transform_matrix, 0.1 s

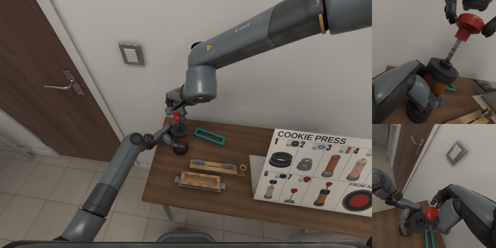R 515 31 244, 0 -1 -100, 85 52 -1, 43, tips 17 17 123, 26 76 124, 6 76 124, -13 40 67. L 514 12 80, -14 -89 -44, -98 18 -4, 36, tips 17 -16 123, 25 -66 124, 6 -72 124, -14 -43 56. Base. Head 0 53. Camera 124 0 698, 61 0 -79, 0 -100 0
right matrix: -0.519 0.855 -0.004 0.515 0.855 0.519 -0.010 0.031 -0.006 -0.008 -1.000 0.244; gripper: 0.043; thumb: 0.017 0.017 0.123; index: 0.026 0.076 0.124; middle: 0.006 0.076 0.124; ring: -0.013 0.040 0.067
left matrix: -0.113 -0.984 -0.140 0.514 -0.430 0.175 -0.885 0.012 0.896 -0.039 -0.443 0.080; gripper: 0.036; thumb: 0.017 -0.016 0.123; index: 0.025 -0.066 0.124; middle: 0.006 -0.072 0.124; ring: -0.014 -0.043 0.056
base: 0.000 0.000 0.000
head: 0.001 0.919

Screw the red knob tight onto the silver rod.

right matrix: -0.508 0.862 -0.004 0.515 0.862 0.508 -0.010 0.030 -0.006 -0.008 -1.000 0.244; gripper: 0.034; thumb: 0.017 0.022 0.123; index: 0.026 0.072 0.124; middle: 0.006 0.072 0.124; ring: -0.013 0.040 0.066
left matrix: -0.109 -0.984 -0.142 0.514 -0.426 0.175 -0.888 0.012 0.898 -0.037 -0.438 0.080; gripper: 0.021; thumb: 0.018 -0.051 0.113; index: 0.025 -0.054 0.121; middle: 0.005 -0.053 0.116
